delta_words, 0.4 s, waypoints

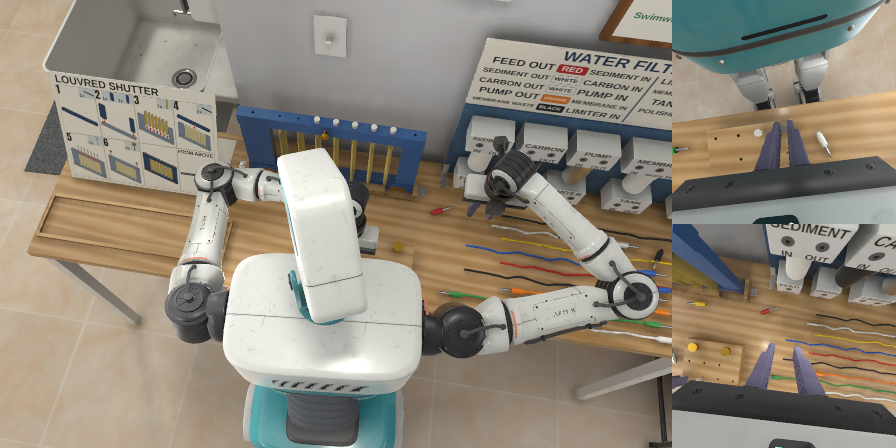R 335 1122 553, 2 99 16, 99 0 -16, 34. L 25 1254 446, -5 95 -30, -99 0 17, 12. Base. Camera 2106, 0 91 42, 100 0 0

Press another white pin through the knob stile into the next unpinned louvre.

L left 6 up 68 away 16 tipaway 1 ccw 5 close 12 B500500500
